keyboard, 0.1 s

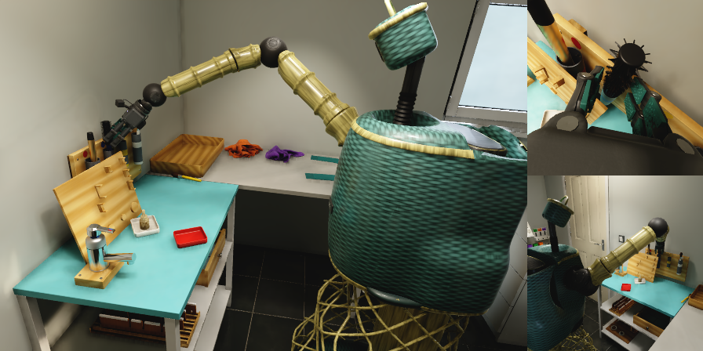R -548 413 1203, -68 70 -22, -31 0 95, 47. Base. Camera 731, 3 40 91, 100 -7 0

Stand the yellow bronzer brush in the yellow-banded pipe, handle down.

> x5
